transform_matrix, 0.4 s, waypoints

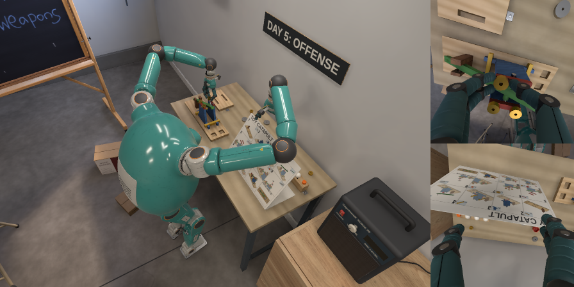R 453 -239 339, 0 0 -100, 0 100 0, 126, tips 0 -75 146, 12 74 147, -12 74 147. L 489 265 180, -2 3 -100, 0 -100 -3, 22, tips 0 20 145, 12 -19 146, -12 -19 146. Base. Camera -309 -760 1204, 42 51 -75, 77 -64 -1
right matrix: -1.000 -0.001 -0.003 0.453 -0.001 1.000 0.004 -0.239 0.003 0.004 -1.000 0.339; gripper: 0.126; thumb: 0.000 -0.075 0.146; index: 0.012 0.074 0.147; middle: -0.012 0.074 0.147
left matrix: 1.000 0.001 -0.023 0.489 0.001 -1.000 0.027 0.265 -0.023 -0.027 -0.999 0.180; gripper: 0.022; thumb: 0.000 0.020 0.145; index: 0.012 -0.019 0.146; middle: -0.012 -0.019 0.146
base: 0.000 0.000 0.000

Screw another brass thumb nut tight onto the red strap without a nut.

right matrix: -1.000 0.001 -0.001 0.453 0.001 1.000 0.001 -0.239 0.001 0.001 -1.000 0.338
left matrix: 0.584 0.810 -0.045 0.491 0.811 -0.584 0.016 0.266 -0.013 -0.046 -0.999 0.181; gripper: 0.024; index: 0.012 -0.020 0.146; middle: -0.012 -0.021 0.146
